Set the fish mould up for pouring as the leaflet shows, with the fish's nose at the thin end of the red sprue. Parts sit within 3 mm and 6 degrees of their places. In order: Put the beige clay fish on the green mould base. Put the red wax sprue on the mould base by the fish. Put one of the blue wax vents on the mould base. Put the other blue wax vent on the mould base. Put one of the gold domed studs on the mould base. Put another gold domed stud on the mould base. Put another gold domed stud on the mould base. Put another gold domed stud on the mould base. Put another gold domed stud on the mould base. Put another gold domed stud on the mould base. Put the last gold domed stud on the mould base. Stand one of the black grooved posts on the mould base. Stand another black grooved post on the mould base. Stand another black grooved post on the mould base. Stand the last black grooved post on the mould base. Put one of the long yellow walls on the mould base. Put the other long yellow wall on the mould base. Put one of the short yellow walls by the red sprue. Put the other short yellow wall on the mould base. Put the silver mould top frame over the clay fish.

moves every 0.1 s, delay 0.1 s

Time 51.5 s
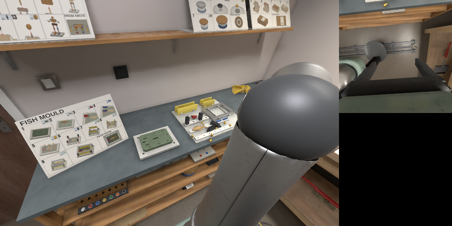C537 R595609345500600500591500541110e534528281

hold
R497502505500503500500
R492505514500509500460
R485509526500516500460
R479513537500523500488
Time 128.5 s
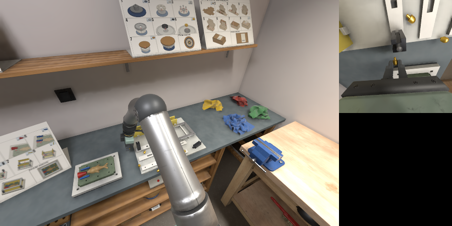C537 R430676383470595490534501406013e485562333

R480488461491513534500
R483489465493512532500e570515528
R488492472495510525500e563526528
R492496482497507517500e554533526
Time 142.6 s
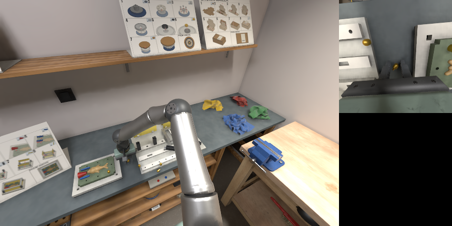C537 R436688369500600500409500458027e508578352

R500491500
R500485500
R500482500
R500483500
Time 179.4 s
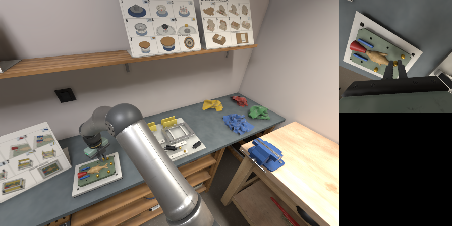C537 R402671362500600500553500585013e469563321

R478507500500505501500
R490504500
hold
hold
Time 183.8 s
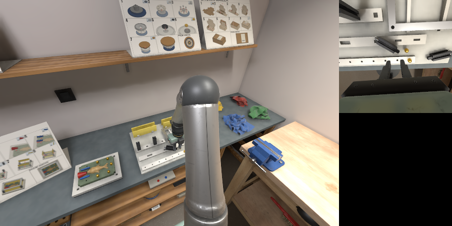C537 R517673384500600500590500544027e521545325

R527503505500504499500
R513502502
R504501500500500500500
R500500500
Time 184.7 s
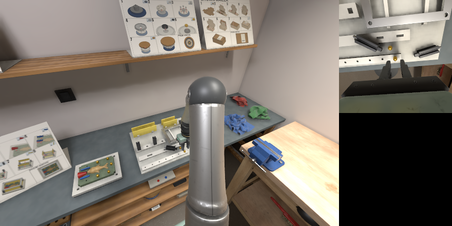C537 R524676385500600500591500541027e524547327

R499518501
R499515500
R499509500
R500503500
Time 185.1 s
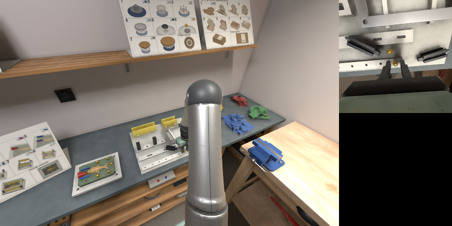C537 R524683385500600500591500541027e524550331

hold
R500500500500500500474
hold
hold
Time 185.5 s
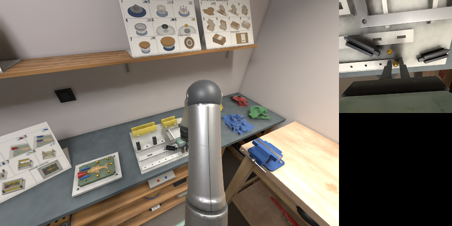C537 R524683385500600500591500541013e523551332

hold
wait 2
R500495500
R499489500
R495484498
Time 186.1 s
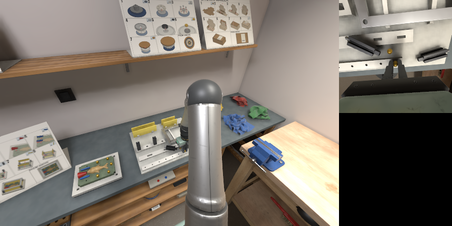C537 R524681385500600500591500541012e523550331

R487481495
R474482490
R461486486
R449490482
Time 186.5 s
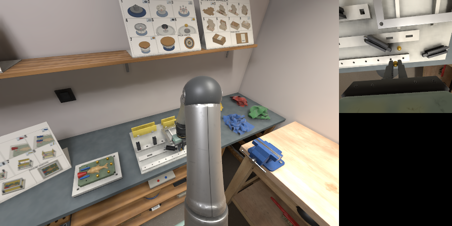C537 R513673381500600500591500541012e518544324

R442492480
R440494478
R440494478
R439495477
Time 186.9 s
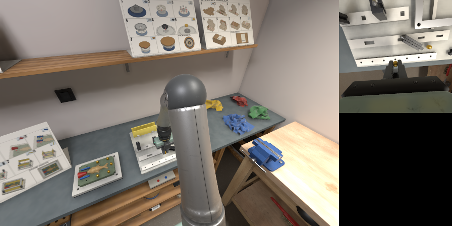C537 R487670372501600500591499541012e505542317

R439496478
R439496478
R439497478
R439498478
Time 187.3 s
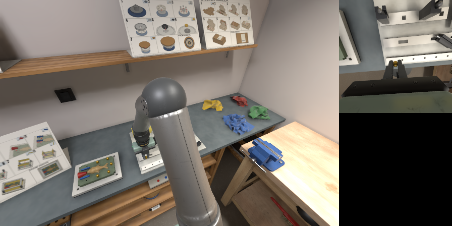C537 R459668362501600500591499541012e493542312

R439499478
R439500478
R439500477
R438500478
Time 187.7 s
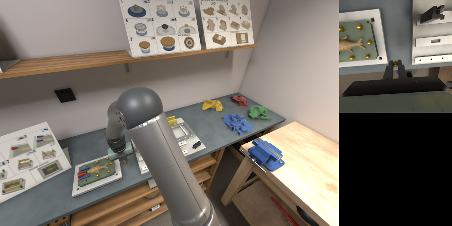C537 R432668352501600500591499541012e480546308

R439501478
R439502478
R440503478
R447507480500500501500
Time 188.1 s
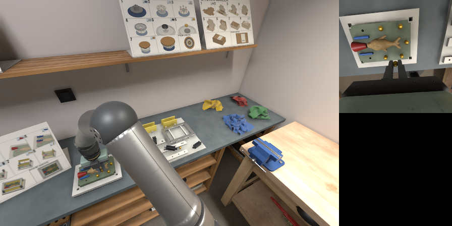C537 R408669343501600500591499541012e469552306

R456511484
R470511490
R484510494
R494505498
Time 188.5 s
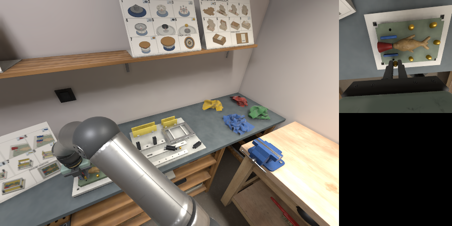C537 R391673337500600500591500541012e457562304

hold
R500500500
hold
R500501500
R501503500
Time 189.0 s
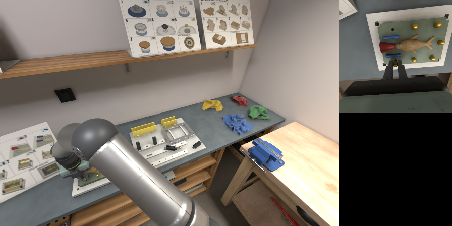C537 R390674337500600500591500541012e456563304

R501506500
R501508500
R500508501
R500507501
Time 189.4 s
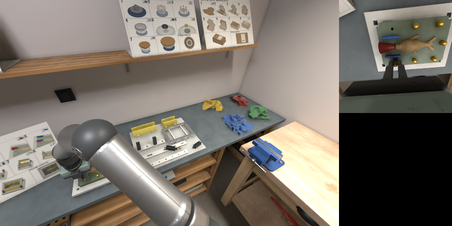C537 R391676336500600500591500541012e456564304

R500507500
hold
hold
R500501500500500500510
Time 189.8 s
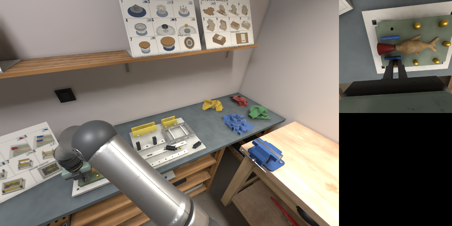C537 R390678337500600500591500541012e455565305

R500500500500500500508
hold
hold
hold
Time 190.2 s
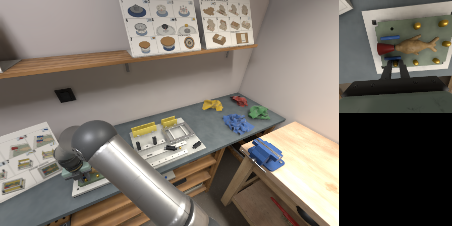C537 R390678337500600500591500541020e455565305

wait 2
R501494500
R503488501500501500500
R511483505500503500500
R521482510500505500506
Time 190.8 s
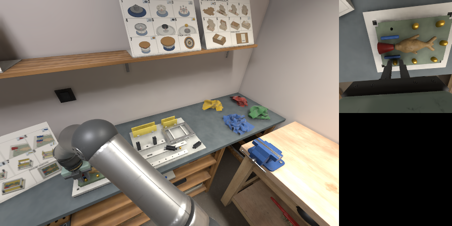C537 R391676337500600500592500540020e456563304

R535485515500508500500
R547490520500511500500
R555494524500513500500
R558497526500514500500
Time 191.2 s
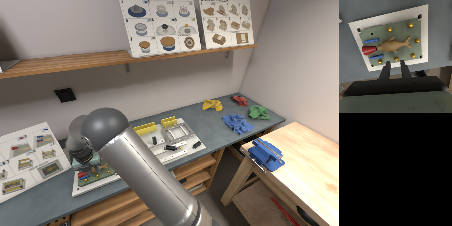C537 R406669343500600500596500529026e466554305

R560498526500514499500
R560498526499514499500
R560499526499514500500
R560500527500514500500
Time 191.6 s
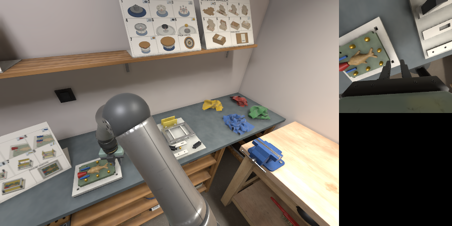C537 R432668355500600500600500507026e478547308

R560501526500514499500
R560502526500514499500
R559503526500514500500
R559503526500514500500
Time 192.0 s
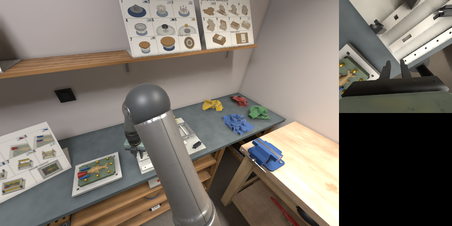C537 R459669367500600500599500486026e489544312

R560504526500514499500
R560505526500514500500
R559506526500513500500
R558507526500513500500
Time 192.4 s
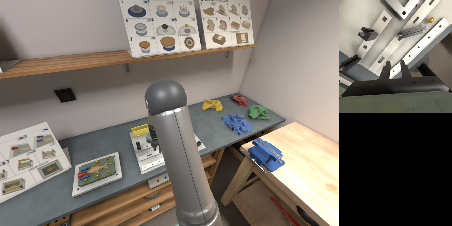C537 R486670378500600500594500465026e499544319

R556507525500513499500
R552506523500513499500
R540505517501510500500
R527503511501506500500
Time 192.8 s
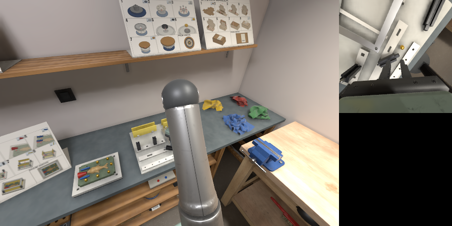C537 R513674390500600500583500445026e509549329

R513501506500503500500
R504501502
hold
hold
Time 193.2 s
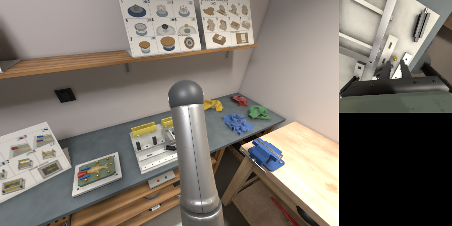C537 R518674392500600500581500442026e511550330

R499505500
R499512500
R499517500
R500518500
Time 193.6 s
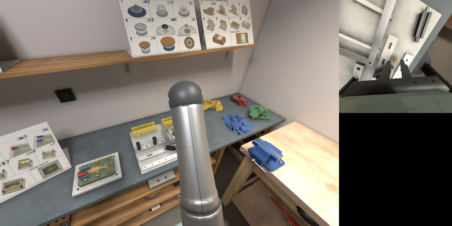C537 R518677392500600500581500442026e511551332

R500514500
R500509500
hold
hold
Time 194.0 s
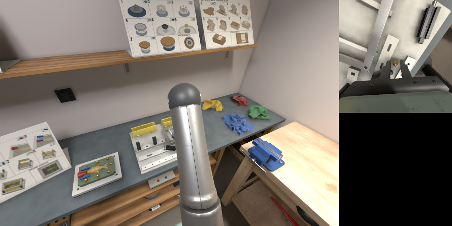C537 R518683392500600500581500442026e510555335

R500500500500500500474
hold
hold
hold
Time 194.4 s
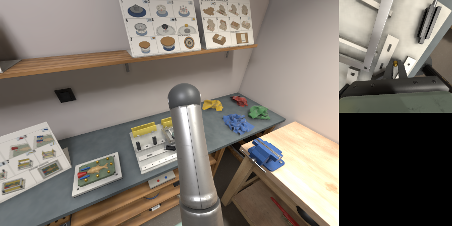C537 R518683392500600500581500442012e510555335

hold
hold
R499493500
R497485499500499500500
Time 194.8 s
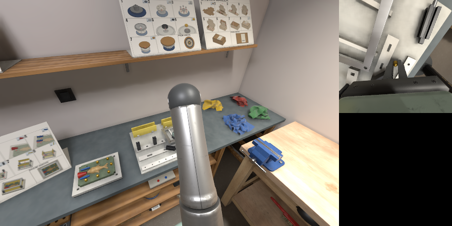C537 R518682392500600500581500442012e510554334

R491478497500498500500
R482475495500496500500
R468478492500493499500
R456484489500490499500
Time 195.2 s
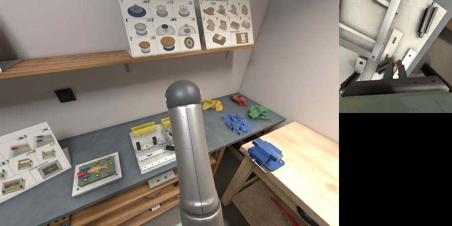C537 R509672390500600500585500447012e507548327

R446491486500488500500
R441495485500487501500
R439497484500487500500
R438498484500487500500
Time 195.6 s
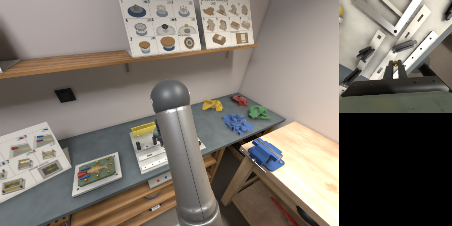C537 R484669383500600500594500465012e497546321

R439498484500487501500
R439498485500486500500
R439498484500487500500
R438499484500487500500
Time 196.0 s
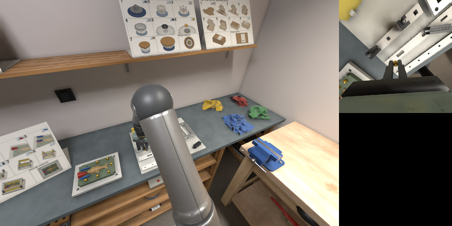C537 R456668376500600500599500485012e487548317

R440499484500487500500
R439499484500486501500
R439500485500486501500
R439501485500487500500
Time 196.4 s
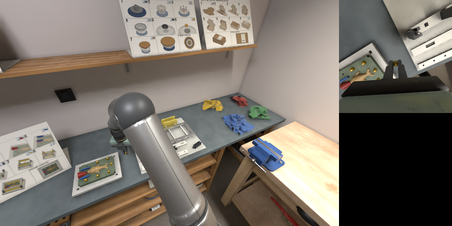C537 R429668369500600500600500506012e475553315

R439501484500487500500
R439501484500487501500
R439502485500487501500
R441504485500487500500
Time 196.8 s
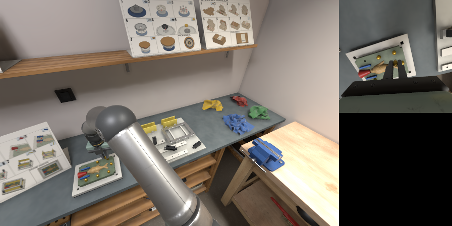C537 R402669362500600500597500526012e462563314

R448507486500488500500
R457510489500491501500
R471511493500494501500
R484510496501496501500
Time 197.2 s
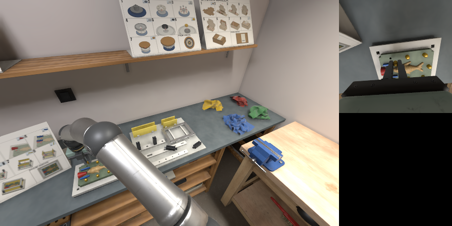C537 R384672358500600500592500539012e454574314

R494505498
R499501500500500500500
hold
hold
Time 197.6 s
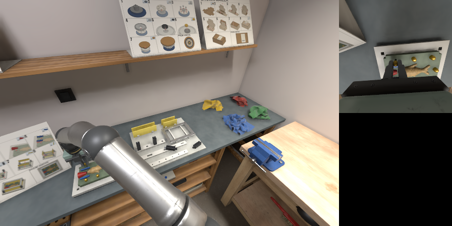C537 R381674357500600500591500541012e451577313

hold
hold
R500503500
R500506500
R500508500
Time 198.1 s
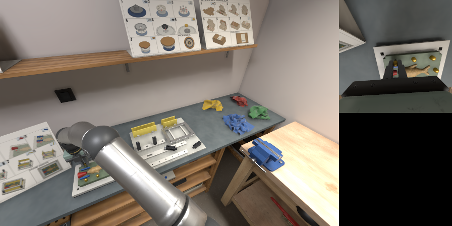C537 R381675357500600500591500541012e451578314

R501508500
R500507500
R500506500
hold
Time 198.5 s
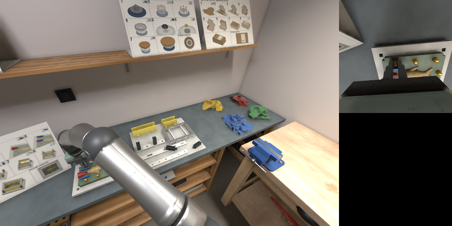C537 R381678357500600500591500541012e450579314

hold
R500501500500500500510
R500500500500500500508
hold
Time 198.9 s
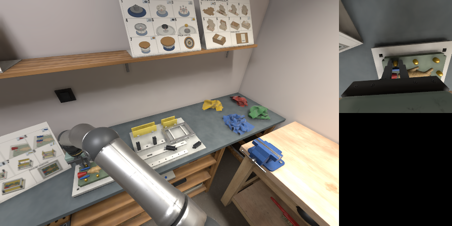C537 R381678357500600500591500541022e450579314

hold
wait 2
R500494500
R503488501500501500500
R511483504501506500500
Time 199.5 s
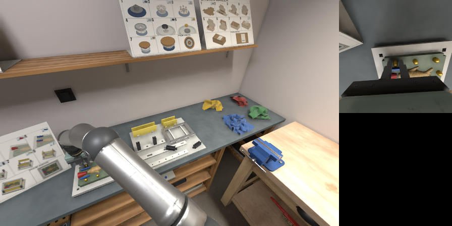C537 R381677357500600500591500540020e451578314

R521482507503512501516
R535484511505519501500
R548488516506525501500
R556491519506530500500
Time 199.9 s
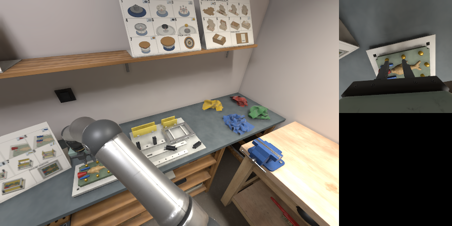C537 R394670361499600506598500519036e459564310

R561493520507532500500
R562493520507532499500
R562493520507533498500
R562494519507533496500
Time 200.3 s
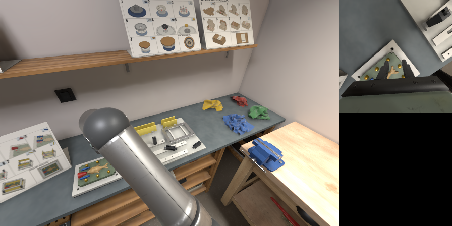C537 R417667369503599515597500476036e465556306

R563494519506532495500
R563495519506532495500
R563496518506532494500
R563500517505532494500e500504508
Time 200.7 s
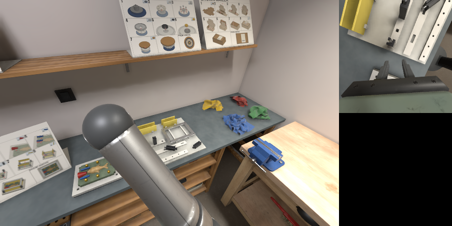C537 R445664377518597519573500432036e467552303

R563505517504532493500
R563509517503532492500
R561511515502532493500
R558512515501530493500
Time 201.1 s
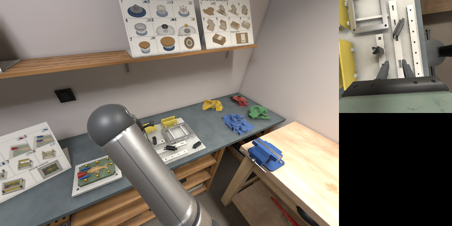C537 R477666385537592510525500403036e466558311

R553511513500527493500
R540509509500521495500
R527506506500514497500
R514502503500507498500
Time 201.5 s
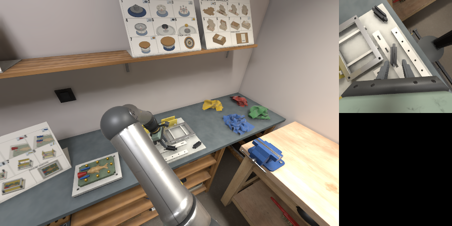C537 R496671390545589495490500400036e466565320

R504501501
hold
hold
R500507500
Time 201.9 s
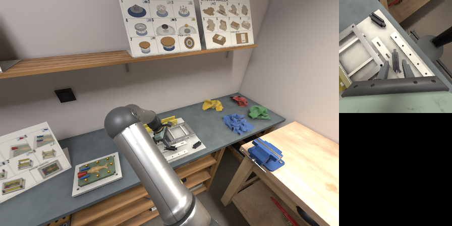C537 R500671391546588492484500401036e466567322

R500514500
R500520501
R500523500501501500500
R500518500
